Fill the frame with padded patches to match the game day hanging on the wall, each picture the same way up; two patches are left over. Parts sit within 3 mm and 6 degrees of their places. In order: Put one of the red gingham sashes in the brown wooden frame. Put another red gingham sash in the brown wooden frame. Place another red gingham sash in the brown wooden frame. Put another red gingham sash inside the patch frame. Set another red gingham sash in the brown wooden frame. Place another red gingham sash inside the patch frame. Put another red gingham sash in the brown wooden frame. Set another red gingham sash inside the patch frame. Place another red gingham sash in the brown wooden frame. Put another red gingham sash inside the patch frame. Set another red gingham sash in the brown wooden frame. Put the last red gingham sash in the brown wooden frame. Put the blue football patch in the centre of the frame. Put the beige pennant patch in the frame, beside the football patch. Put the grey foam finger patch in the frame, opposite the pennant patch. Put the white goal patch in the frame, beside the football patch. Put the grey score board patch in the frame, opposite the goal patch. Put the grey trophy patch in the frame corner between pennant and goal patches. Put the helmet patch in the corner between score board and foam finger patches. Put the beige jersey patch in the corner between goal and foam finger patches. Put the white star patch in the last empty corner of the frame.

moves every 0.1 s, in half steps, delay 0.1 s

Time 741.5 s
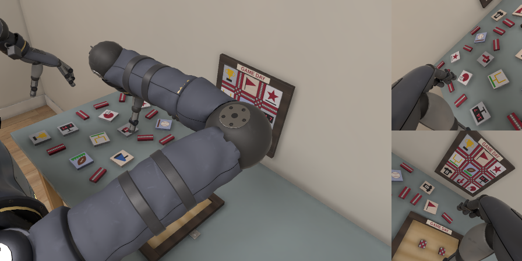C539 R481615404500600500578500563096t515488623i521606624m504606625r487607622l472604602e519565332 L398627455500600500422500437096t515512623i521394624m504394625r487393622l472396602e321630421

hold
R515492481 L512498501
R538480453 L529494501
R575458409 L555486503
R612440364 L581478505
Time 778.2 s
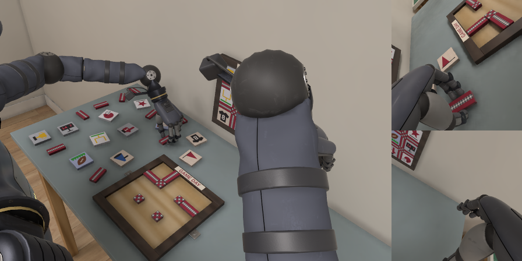C539 R538583332500600500578500563096t515488623i521606624m504606625r487607622l472604602e522578248 L486674458500600500428500569023t515473625i524435625m506435626r490460566l479461560e396613459

Lt500498499i500501499m500501499
L500496500t501493498i499502499m500503498r500500498l500500498
L500482500m500502498r500500497
L500462492i499503499m500503499l501500497e497480505
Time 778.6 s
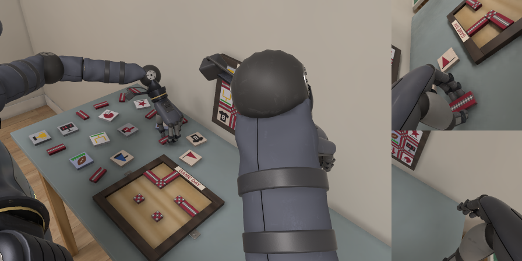C539 R538583332500600500578500563096t515488623i521606624m504606625r487607622l472604602e522578248 L486673458500600500428500569021t515473625i524437625m506436625r490460566l479461559e396613459

L504450466i500504499r500500497e494474507
L507448434498500501500r500500497l501500498e492472506
L509464401495500505500l500500498
L512482382495500505500
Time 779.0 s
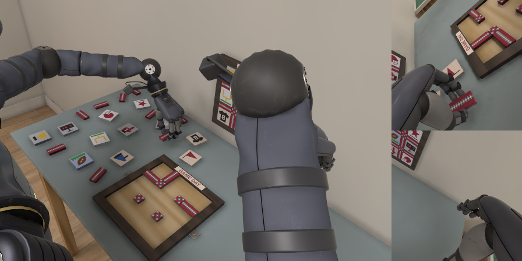C539 R538583332500600500578500563096t515488623i521606624m504606625r487607622l472604602e522578248 L487664451500600500428500569021t515472624i524437625m506436625r490460562l479461556e394608460

L514496374495500505500r500499498l500499498
L514498372495500505500e532496495
L514500372495500505500e541492493
L514500372495500505500
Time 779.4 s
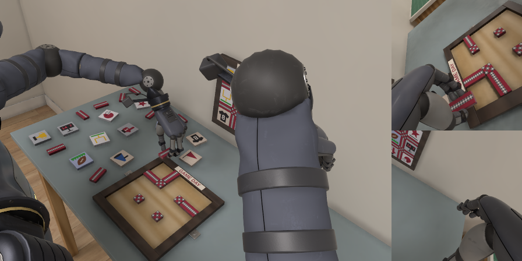C539 R538583332500600500578500563096t515488623i521606624m504606625r487607622l472604602e522578248 L489662428496600497428500569020t515472624i524437625m506436625r491460560l479460554e398607459

L512504371495500505500
L514508374495500503500
L512514390495500503500
L509520410495500503500
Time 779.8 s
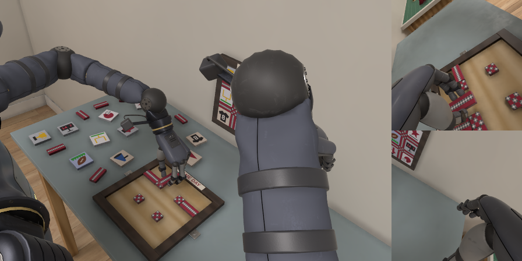C539 R538583332500600500578500563096t515488623i521606624m504606625r487607622l472604602e522578248 L491662400493600493428499569020t515472624i524437625m506436625r491459559l479460554e410607456

L504526441
L502526467498500501500e519508490
L501516488
hold
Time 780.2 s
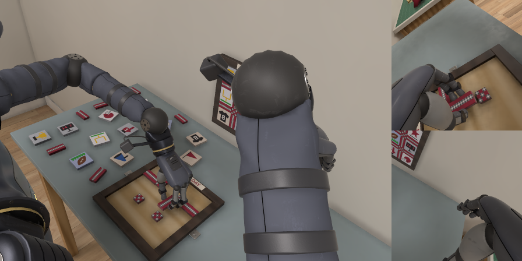C539 R538583332500600500578500563096t515488623i521606624m504606625r487607622l472604602e522578248 L493668383490599491428499569020t515472624i524437625m506436625r491459559l479460554e418610452

hold
hold
hold
L500506500
L500512500
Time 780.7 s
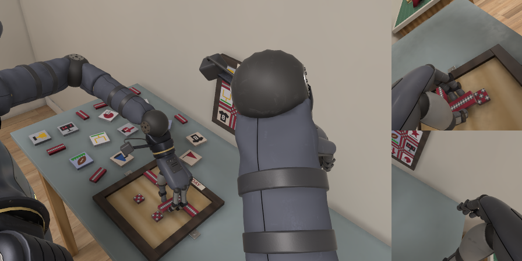C539 R538583332500600500578500563096t515488623i521606624m504606625r487607622l472604602e522578248 L493669383490599491428500569020t515472624i524437625m506436625r491459559l479460554e418610452

L501510502498500500500
L503504505500500498500
L501504502506500493500
L499506498511500488500
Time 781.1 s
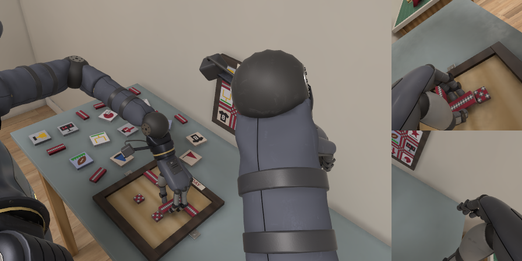C539 R538583332500600500578500563096t515488623i521606624m504606625r487607622l472604602e522578248 L494670383491599491428500569020t515472624i524437625m506436625r491459559l479460554e418611452

L497508497513500487500
L497506497511500490500
L499504498505500495500
hold
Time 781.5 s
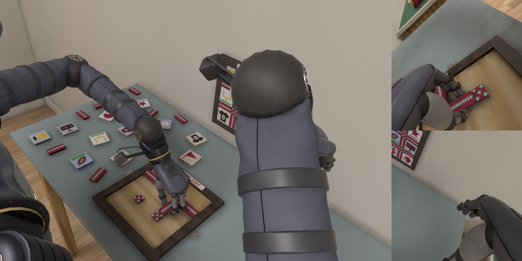C539 R538583332500600500578500563096t515488623i521606624m504606625r487607622l472604602e522578248 L493672383500600499428501569020t515472624i524437625m506436625r491459559l479460554e418611452

hold
L498500500
Lt500495499i499503499r499499500
L498500500502500499500t500498500i500501500m500501500r500499500
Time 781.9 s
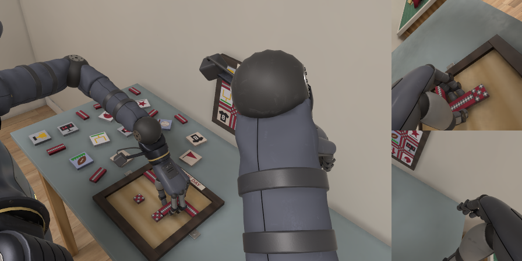C539 R538583332500600500578500563096t515488623i521606624m504606625r487607622l472604602e522578248 L493672383500600499428501569021t515472624i524437625m506436625r491459559l479460554e418611452

Lt500501500i500499500m500499500r501500500
Lt500502500i500498500m500498500r500501500
L500498500t500503500i500496500m500496500
L500494500t500504500i500495500m500495500
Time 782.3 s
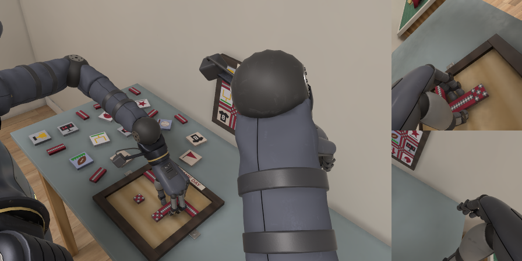C539 R538583332500600500578500563096t515488623i521606624m504606625r487607622l472604602e522578248 L493672383500600500428500569024t515474625i524435625m506435625r491459559l479460554e418611452

L500486500t500511500i500488500m500488500r500500502l500500502
L500472502498498501500t500518500i500481500m500481500r500500504l500500503
L500460510500494502500t500524500i500476500m500476500r500500504l500500503
L500456541502484500500i500481500m500482500r500500504l500500503
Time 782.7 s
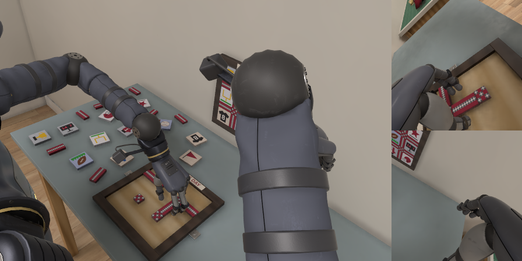C539 R538583332500600500578500563096t515488623i521606624m504606625r487607622l472604602e522578248 L493668383500600499427500568053t515487625i524419626m506419626r490460562l479460556e417609453

L499462574501472502500e458468523
L498474604501460502500r500500502e443470525
L498488621501452502500l500501501
L499496627503448505500
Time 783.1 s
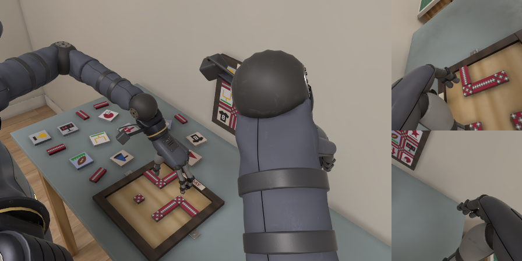C539 R538583332500600500578500563096t515488623i521606624m504606625r487607622l472604602e522578248 L493661400499600500413499550082t515502625i524405626m506405626r490460565l478460558e410603457

L498500629503448505500
L499498627501448504500l501500501
L499500627501448504500
L498500629501450504500e472486506
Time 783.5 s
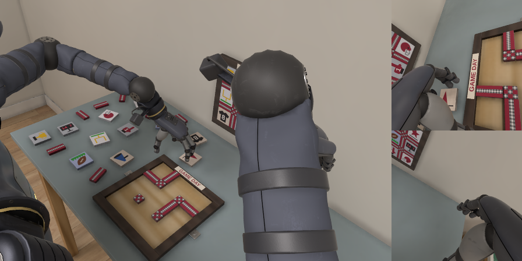C539 R538583332500600500578500563096t515488623i521606624m504606625r487607622l472604602e522578248 L493660428495600500401495513082t515502625i524405626m506405626r490460566l479461559e398602460

L498500629501450504500
L498500629501448504500
L499500627501448504500
L499502627501450504500
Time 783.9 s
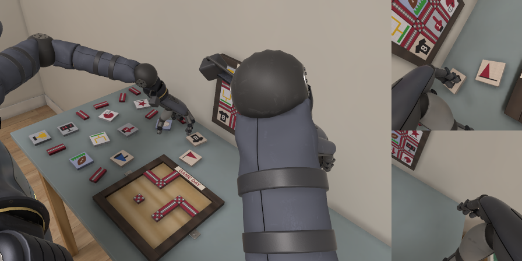C539 R538583332500600500578500563096t515488623i521606624m504606625r487607622l472604602e522578248 L492661455492600497404492475082t515502625i524405626m506405626r490460566l479461560e393600461

L499506623501450504500
L498512611499456504500e521496497
L499516590500464502500e526502496
L500518562500476502500e522508495
